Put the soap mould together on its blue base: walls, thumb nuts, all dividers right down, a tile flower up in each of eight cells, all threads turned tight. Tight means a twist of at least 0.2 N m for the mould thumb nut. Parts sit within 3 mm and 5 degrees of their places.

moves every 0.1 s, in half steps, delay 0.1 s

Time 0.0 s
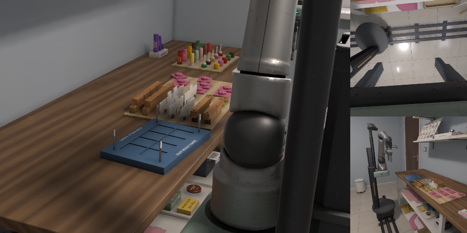C521 R583588597500600500537500593110e553509514

hold
B500499500
B500495500
B500489500
B500483500
B500478500
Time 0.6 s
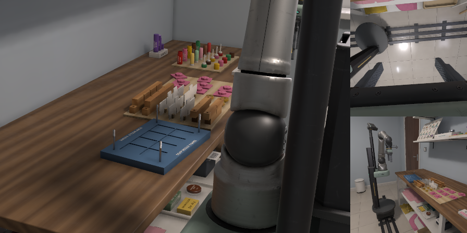C521 R584588600500600500537500593110e555509518

B500473500
B500468500
B500463500
B500459499
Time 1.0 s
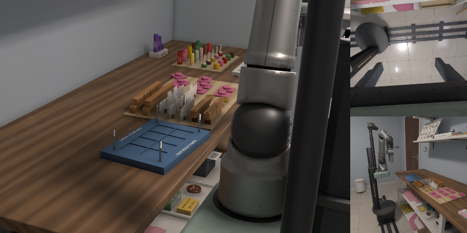C521 R589588612500600500537500593110e560509531

B500455499
B500451500
B500447500
B500443500
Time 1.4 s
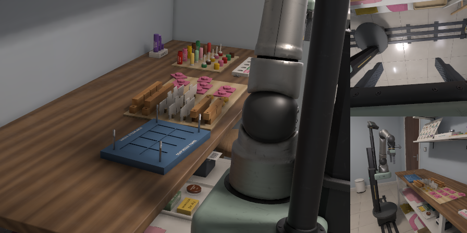C521 R596588631500600500537500593110e568509551

B500440500
B500437500
B500434499
B501432499
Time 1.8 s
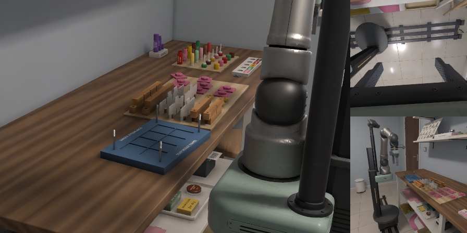C521 R607588657500600500537500593110e579509577

B501431500
B500430500
B500429499
B500428499
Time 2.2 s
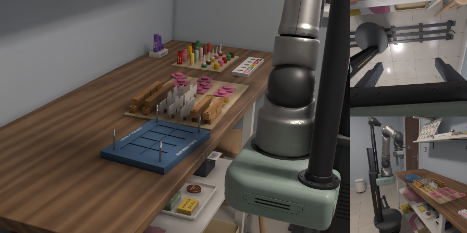C521 R618588686500600500537500593110e590509607

B500428500
B500428500
B501429500
B501430500
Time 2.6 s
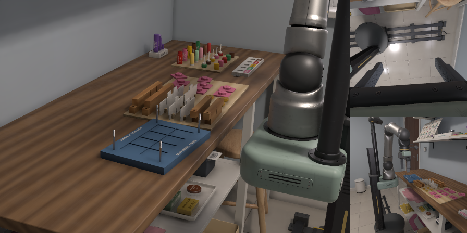C521 R631588716500600500537500593110e602509637

B500431499
B500433499
B500436500
B501439500
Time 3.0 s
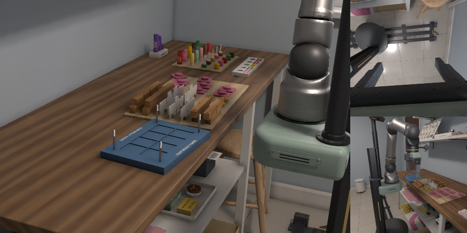C521 R642588745500600500538500593110e613509665

B501441500
B500444500
B500448500
B500452499
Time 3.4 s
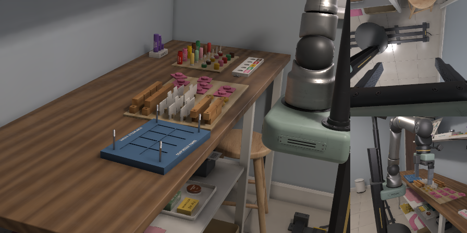C521 R652588769500600500538500593110e623509688

B500456499
B501461500
B501466500
B500471500
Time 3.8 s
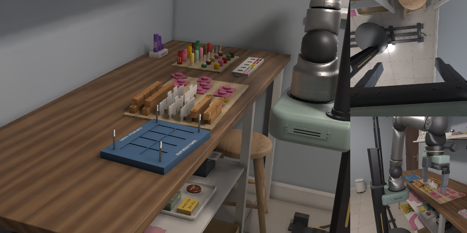C521 R658588786500600500538500593110e629509705

B500475500
B500480500
B500485500
B500491500
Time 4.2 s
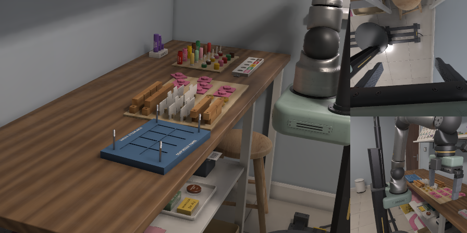C521 R663588796500600500538500593110e633509713

hold
hold
hold
hold
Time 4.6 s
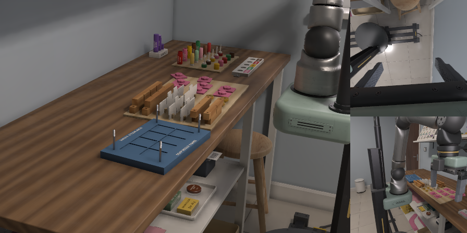C521 R663588797500600500538500593110e633509714

hold
R479508509500494500500
R453516523500490500500
R424526533500484500500
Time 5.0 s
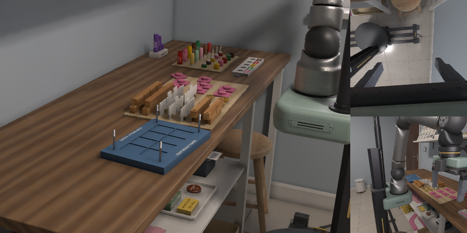C521 R658589799500600500534500594110e632509716

R404532536500478500500
R393532532500476500500
R387532530500478500500
R385534524500478500500
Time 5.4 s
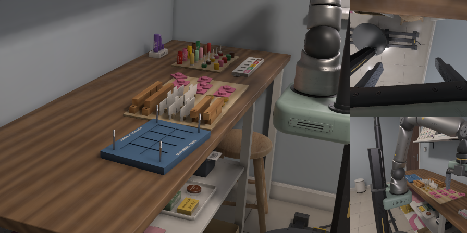C521 R635597807500600500517500598110e627511721

R385534518500476500500
R387532511501476501500
R385532507501478501500
R383532498500478500500
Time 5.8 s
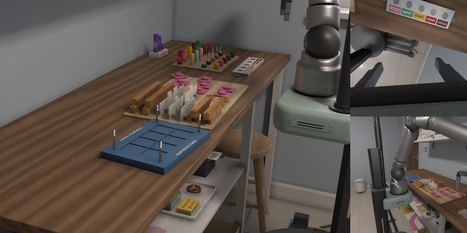C521 R609604810500600500499500600110e621514726

R383530493500476500500
R384530486500476500500
R384530483501478501500
R386530476501478501500
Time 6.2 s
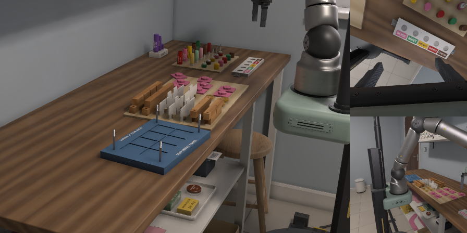C521 R583611807500600500481500598110e612516730

R388528469500478500500
R389528462500478500500
R391528457500476500460e466514510
R395528450500478500460
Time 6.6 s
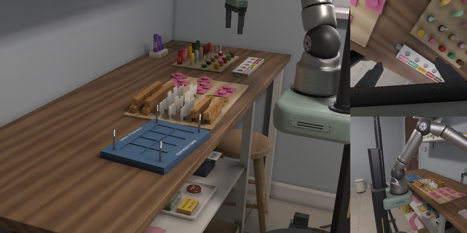C521 R558617799501600500464500593089e604519732

R397528446499478501460
R398526439499478501466
R401526437501478501500
R404524431501478501500
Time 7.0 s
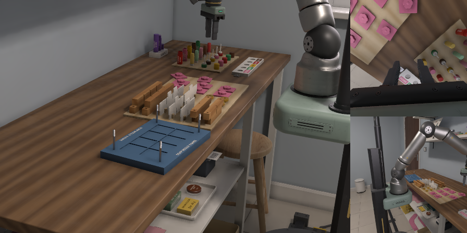C521 R535624786500600500449500586036e594522732

R410526425500478500500
R414524421500478500500
R416524417500478500500
R420522413500478500500
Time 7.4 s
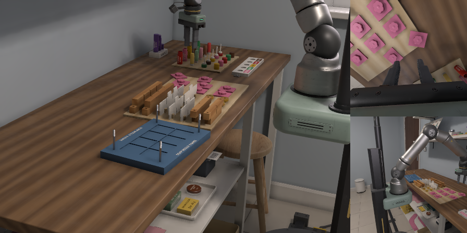C521 R515629768500600500435500576036e583525729

R423522407499478501500
R430522403499478501500
R436522401500478500500
R441520397500478500500
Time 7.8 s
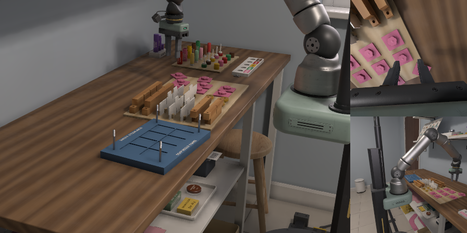C521 R500634747500600500423500563036e573528724

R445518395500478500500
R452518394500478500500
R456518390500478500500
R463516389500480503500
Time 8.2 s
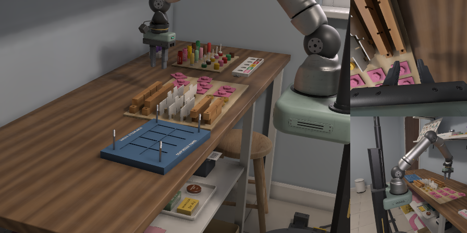C521 R488638723501600500413501549036e564531716

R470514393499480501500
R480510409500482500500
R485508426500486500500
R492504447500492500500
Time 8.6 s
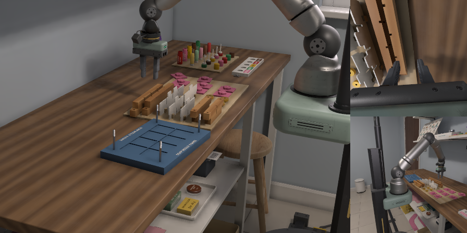C521 R483641702500600500407500537036e559533709

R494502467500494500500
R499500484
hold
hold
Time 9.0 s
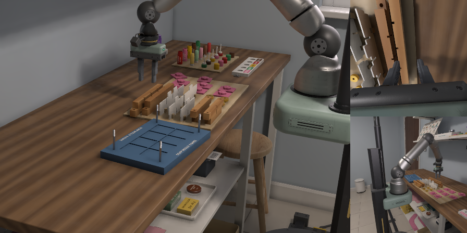C521 R482641698500600500406500535036e558533707

hold
R494500476
R487500446
R482500420
R480502406
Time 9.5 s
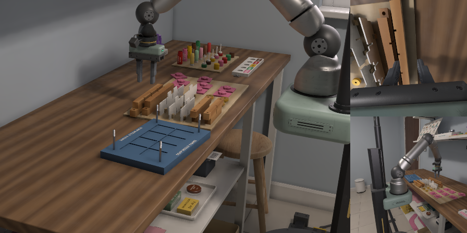C521 R481641690500600500406500535036e555534702

R479510402
R478522410
R486538439
R494546467
